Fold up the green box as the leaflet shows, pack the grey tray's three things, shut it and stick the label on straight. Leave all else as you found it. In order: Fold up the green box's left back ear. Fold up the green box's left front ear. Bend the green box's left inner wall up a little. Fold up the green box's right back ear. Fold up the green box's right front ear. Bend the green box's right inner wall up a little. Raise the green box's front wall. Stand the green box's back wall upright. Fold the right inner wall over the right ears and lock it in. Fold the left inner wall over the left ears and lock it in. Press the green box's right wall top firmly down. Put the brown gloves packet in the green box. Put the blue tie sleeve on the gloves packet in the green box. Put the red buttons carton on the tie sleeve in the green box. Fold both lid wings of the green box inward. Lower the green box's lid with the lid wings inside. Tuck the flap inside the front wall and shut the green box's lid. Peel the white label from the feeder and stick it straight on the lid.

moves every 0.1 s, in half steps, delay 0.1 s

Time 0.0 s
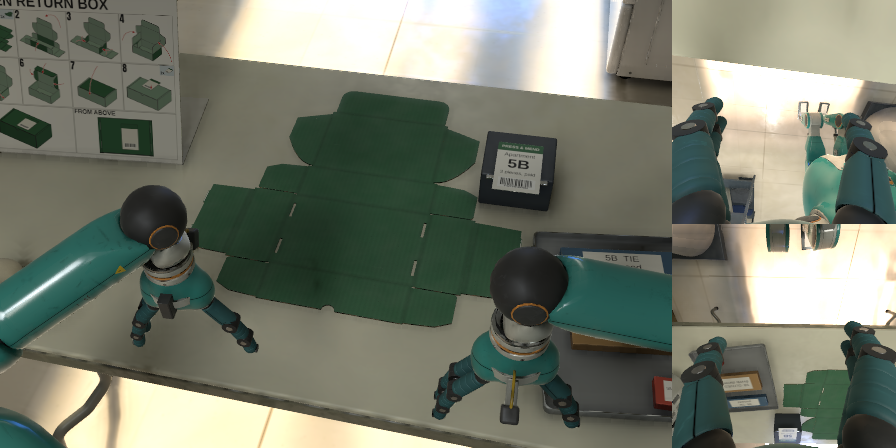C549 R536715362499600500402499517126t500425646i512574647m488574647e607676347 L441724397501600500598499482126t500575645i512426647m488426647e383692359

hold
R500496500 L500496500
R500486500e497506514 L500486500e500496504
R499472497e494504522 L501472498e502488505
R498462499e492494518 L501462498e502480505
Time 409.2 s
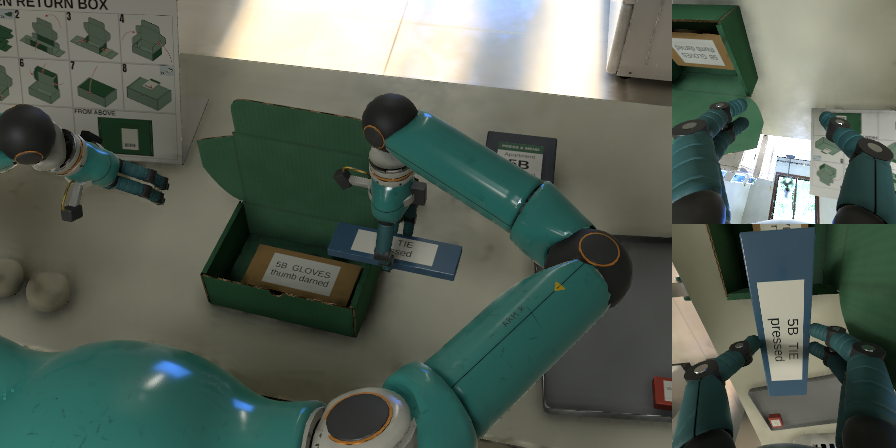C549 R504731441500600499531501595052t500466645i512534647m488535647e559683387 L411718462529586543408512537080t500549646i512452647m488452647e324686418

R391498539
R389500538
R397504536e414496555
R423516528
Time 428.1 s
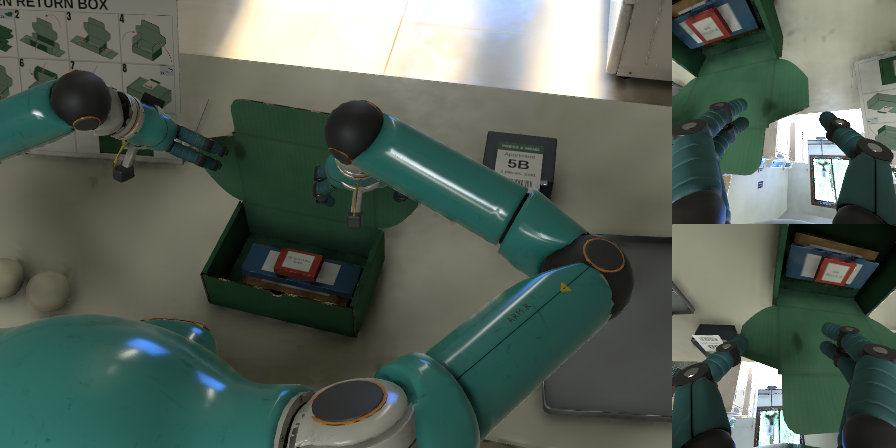C549 R499710447501588548400497507081t500451645i512549647m488549647e556675377 L436707472538579548420502561080t500549646i512452647m488452647e343679423

R541494509525488496500 L513526521503502499500
R529510518515492497500 L509526521
R519526524507496499500 L507526520
R514532528504498500500 L504524521
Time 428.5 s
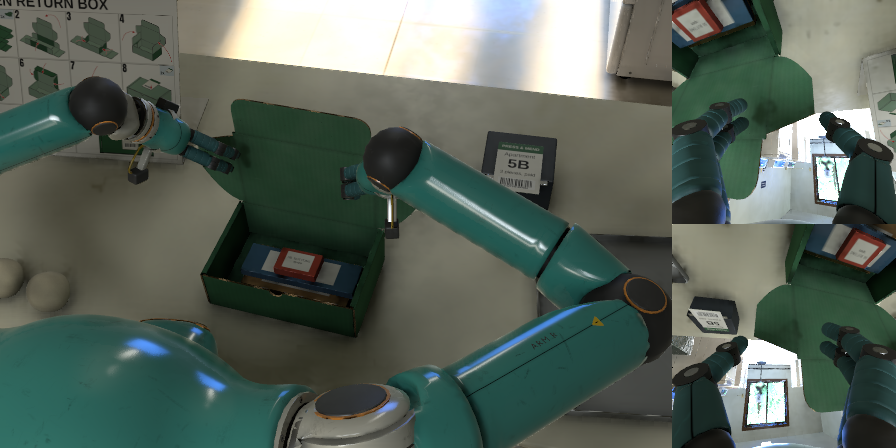C549 R507710451498579562400499499081t500451645i512549647m488549647e564677366 L439713477539578548421501562080t500549646i512452647m488452647e346682424

R511534529 L505522519
R510534526 L506524517
R509532525 L506522517
R505520516 L505514512
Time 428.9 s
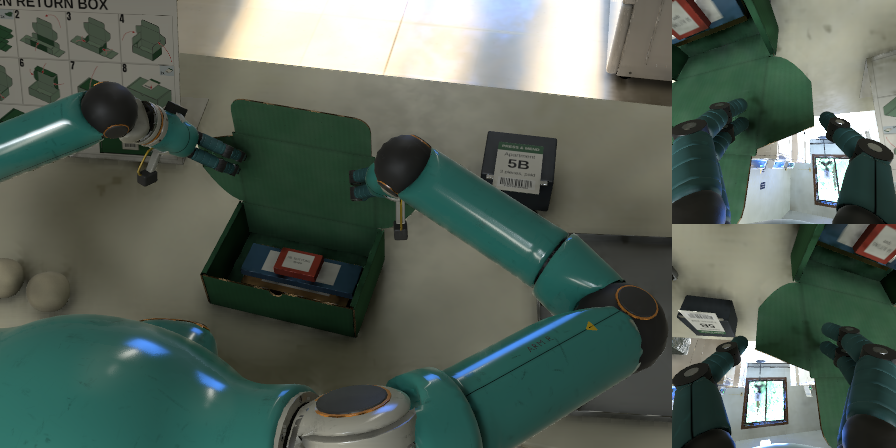C549 R510718457498578563400499498081t500451645i512549647m488549647e563681366 L440719481539578548421501562080t500549646i512452647m488452647e349685424

hold
R500500500
hold
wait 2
R497500501498500499500t500506500i500492500m500492500 L502500501499500502500t500492500i500507500m500507500
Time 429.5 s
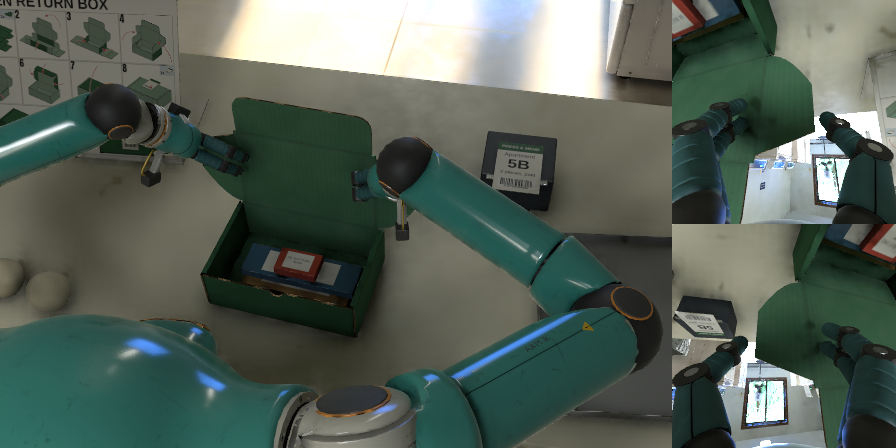C549 R510720458498578563400499498081t500451645i512549647m488549647e562682366 L441720482539578549421501562080t500549646i512452647m488452647e350686425

R495500502t500501500i500499500m500499500 L503500499t500498500i500501500m500501500
R495500502497500501500t500504500i500496500m500496500 L505498498497500501500t500495500i500503500m500504500
R495498502t500504500i500495500m500495500 L505500498t500492499i500506500m500507500
R495498502497500501500t500508500i500495500m500495500 L505500498499500502500t500489499i500508500m500509500
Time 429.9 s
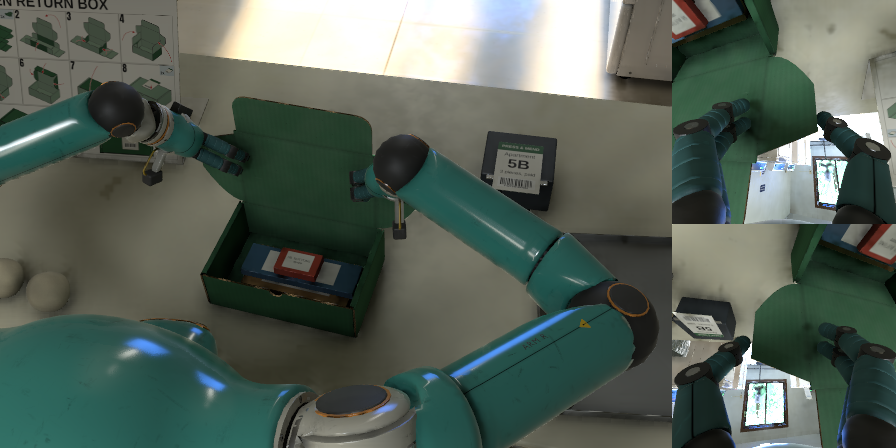C549 R509720458498579561400499498074t500454645i512545647m488545647e561682367 L442719482539579547421501562073t500545646i512455647m488455647e351685425

R495500502t500506500i500492500m500492500 L504500497498500503500t500492499i500507499
R492498502498500499500t500499500i500488500m500488500 L506500497t500492499i500506499m500508499
R490498501498500499500t500501500i500497500m500497500 L509498496497500501500
R488500500496504500500t500505500 L508498493497496501500t500488498i500508499m500510499
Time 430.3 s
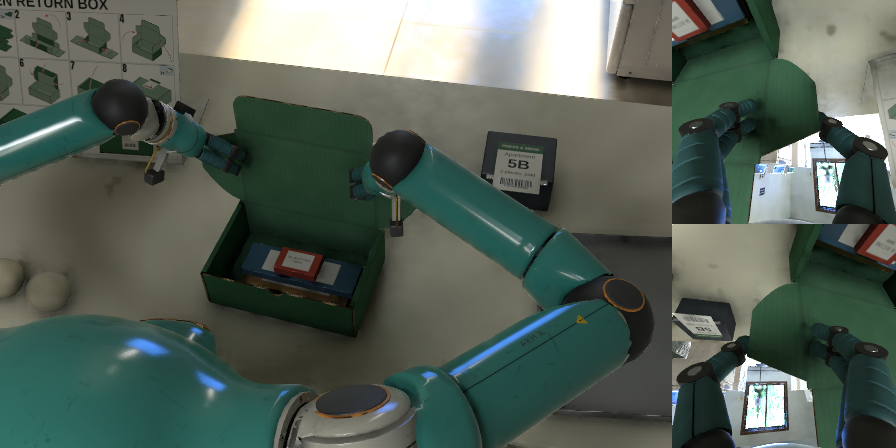C549 R508719459498580560400499498064t500454645i512535647m488535647e560682369 L442720481537580547421501562058t500538645i512463646m488462646e352685426

R488500500495510502500t500512499i500500499m500500499 L509498492496490503500t500488498i500508499m500509499
R485498498496512500500t500516499i500496499m500496499 L512498491496488503500t500488498i500507499m500508499
R485498498496510500500 L513498489496490503500t500488499i500506500m500507500
R482498499495510502500 L514498487495490504500m500504500
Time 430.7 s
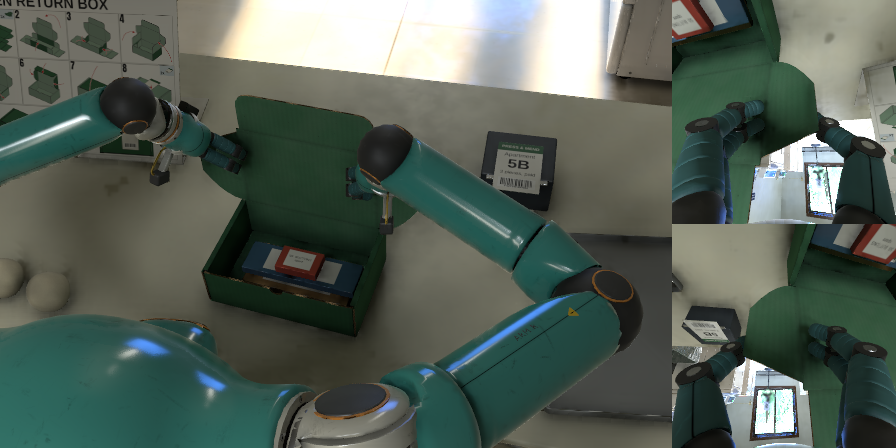C549 R507720458503582557400500506061t500456645i512534646m488534646e558682372 L442720480532582547417501555046t500534644i512471645m488471645e354685427

R479498500495510502500t500509499i500501500m500501500 L517498486495490504500t500492499i500500501m500501500
R483498497493514501500t500506499i500500501m500500501 L512498491494484503500t500495499i500501500m500501500
R483496497493520501500t500506499i500499500m500499500 L511498488494480503500
R483498497493522501500t500512498i500492499m500492499 L512498486493478505500t500491499i500507499m500505500
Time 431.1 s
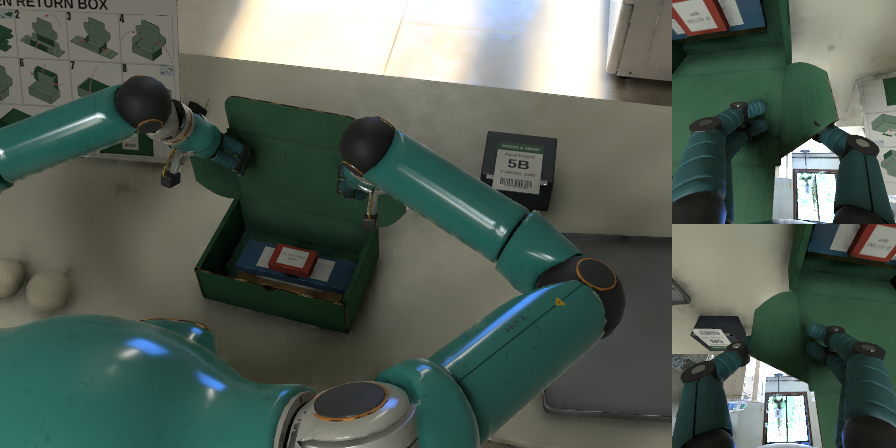C549 R504719457508585552401499516053t500463645i512533646m488533646e555682376 L444719478525585546412501547036t500527644i512473646m488475645e359684429

R480498498492522502500t500512499 L515500486491478504500i500506499
R480496498492522502500t500512498i500493499m500493499 L515500486492478502500t500490498i500506499m500504499
R480496498492522502500t500512499i500495500m500494500 L515498486492478502500t500489498i500504500m500504500
R481498496492522502500t500511499i500495500m500495500 L512498486491478504500t500490498i500504500m500504500
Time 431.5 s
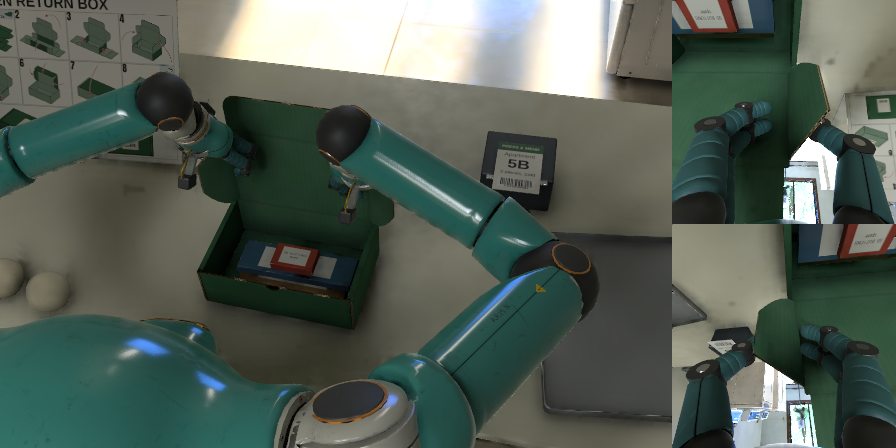C549 R501719457515588544405499533038t500470644i512525645m488526645e549682381 L446719475515588544405501531027t500524644i512479645m488479645e366684430

R483498497492522502500t500509499i500495500m500495500 L512498486491478504500t500491498i500504500m500504500
R488498498493514501500t500509498i500494499m500494499 L509498489494486503500t500491498i500504500m500505500
R492498498495506502500t500508498i500494499m500494499 L504500493495494502500t500491498i500504500
R495500497494502503500t500508498i500495499m500495499 L503498495493498501500t500492498i500504499m500504499
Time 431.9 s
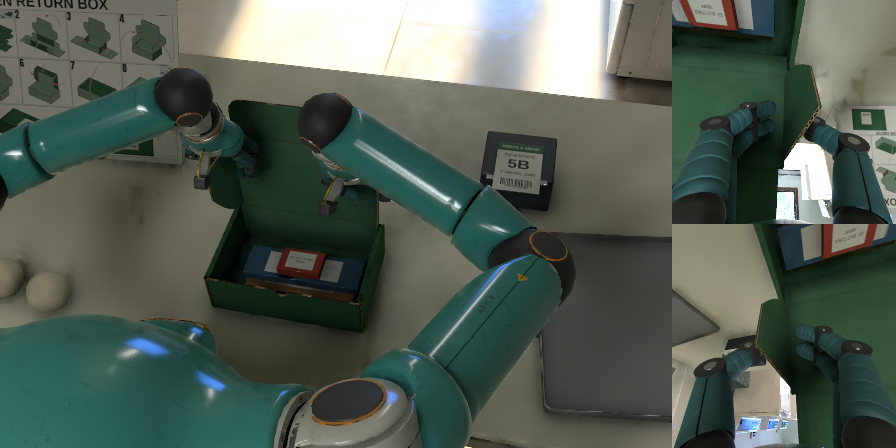C549 R499719456519591537410501544024t500478644i512519645m488519645e544682386 L447719473507591541402499519017t500518644i512484645m488483645e372684431

R497498498494502503500t500507499i500496500m500496500 L503498495493498501500t500492498i500504499m500505499
R497498498496502503500t500507499i500496500m500497500 L505498496495498502500t500492498
R495498497496502503500t500507499i500496500m500497500 L505498496495498502500i500503500m500504500
R496498495494502503500i500496500m500496500 L503498495496498500500t500493498m500503500
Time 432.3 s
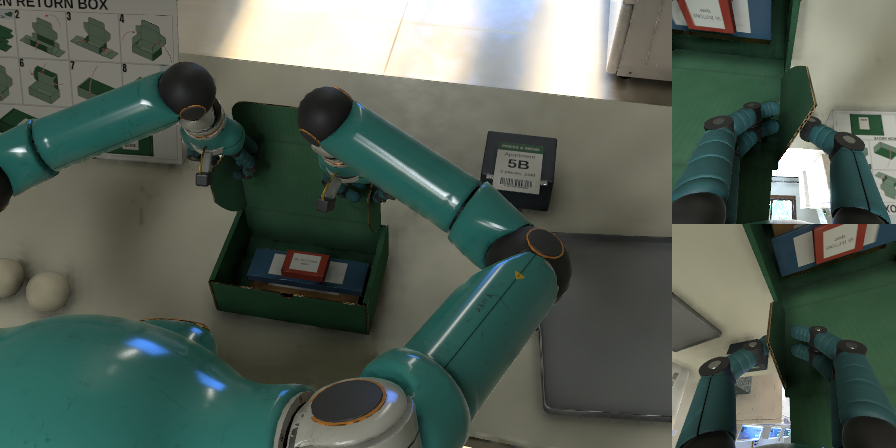C549 R498719455517593533411500546015t500483644i512514644m488515644e543682387 L448719472506593536402499518009t500513643i512488644m488488644e374683432

Rt500506498i500496500m500496500 Li500503500m500503500
Rt500506498m500496499 Lt500493498i500503500m500504500
Rt500507498i500497499m500496499 Lm500504499
R500500500i500497499 L500500500t500493498i500502500m500504499
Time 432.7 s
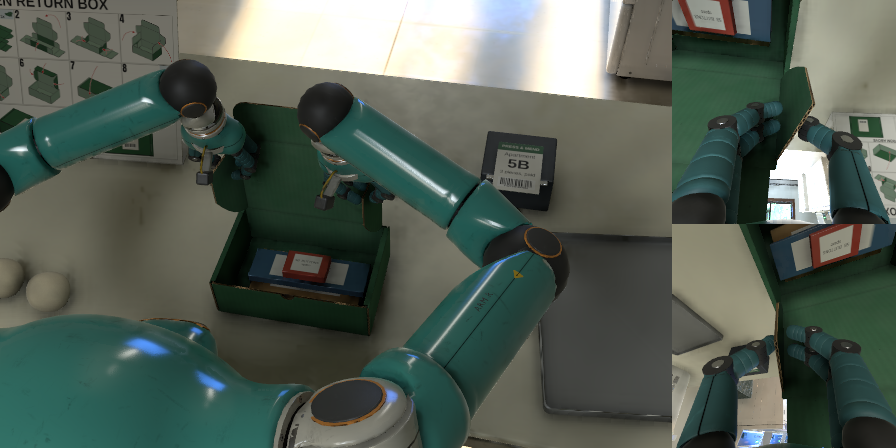C549 R498719455517594531411501546007t500486643i512510644m488511644e542681387 L448719472506594535401500517005t500512644i512491644m488489645e375683432

Rt500506498 Lt500492497i500502499m500505498
Ri500498500m500498500
Rt500505498i500498500 Li500502499m500506498
Rm500498500 Li500501500
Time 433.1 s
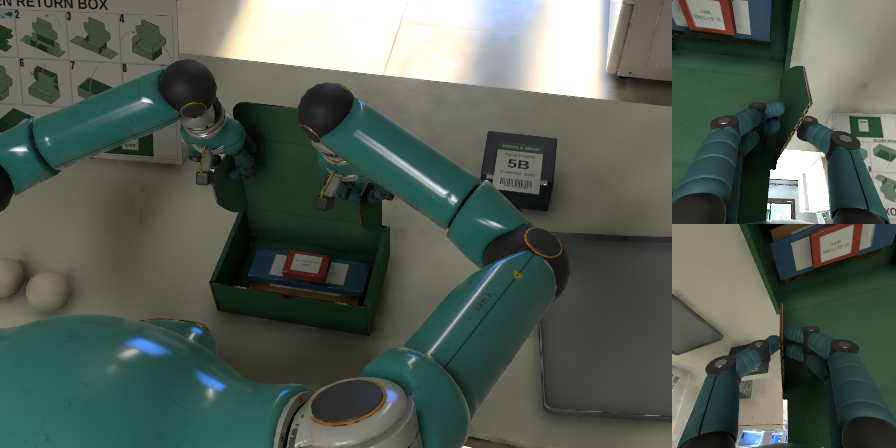C549 R498719455517594531411500546001t500489643i512508644m488508644e542682387 L448719472506594535401500517003t500511644i512493643m488489645e374683432

Rt500505499i500498500
hold
R498502499m500498500 L501502498497500501500i500501500
R497504501497500501500t500506498i500497499 L502502497
Rm500497500
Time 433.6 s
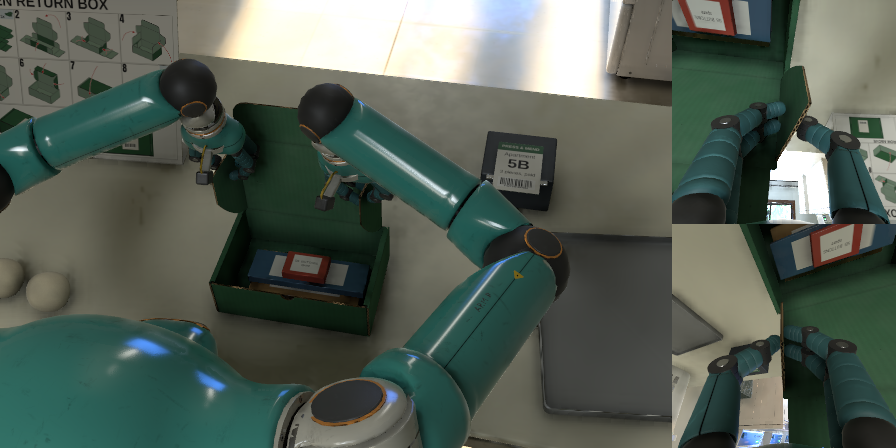C549 R498719454516594530411501546000t500490643i512507644m488507644e542682387 L448719472505594534401499517002t500511644i512494643m488490645e375683432

Rt500506498i500496499
hold
Rt500507497
Rm500497499
Ri500496499
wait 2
R502502501500498500500t500509496i500494498m500496498 L503500499500492500500t500490496i500502499m500507497
